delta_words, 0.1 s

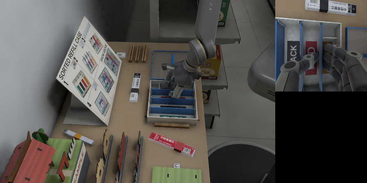R 116 852 841, -32 93 20, 14 -16 98, 12, tips 0 -18 176, 30 17 179, 0 17 178, -30 16 178. Base. Camera 894, -3 71 70, 100 4 0

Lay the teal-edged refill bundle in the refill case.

R up 2 open 3t500496500i500504500m500504500r500504500
